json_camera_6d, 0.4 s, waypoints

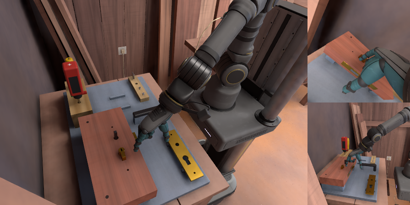R -6 111 518, -4 79 61, -92 22 -34, 54, tips 13 -6 104, 13 84 105, 5 37 62. Base. Camera 1420, 7 -72 -69
{"arm": {"position": [-0.006, 0.111, 0.518], "rotation": [0.401, 0.575, -0.713, -0.915, 0.218, -0.340], "gripper": 0.054, "thumb": [0.013, -0.006, 0.104], "index": [0.013, 0.084, 0.105], "middle": [0.005, 0.037, 0.062]}, "base": [0.000, 0.000, 0.000]}

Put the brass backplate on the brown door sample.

{"arm": {"position": [0.078, 0.119, 0.572], "rotation": [0.407, 0.657, -0.635, -0.911, 0.237, -0.338], "gripper": 0.060, "thumb": [0.013, -0.010, 0.103], "index": [0.013, 0.089, 0.104], "middle": [0.005, 0.037, 0.062]}, "base": [0.000, 0.000, 0.000]}
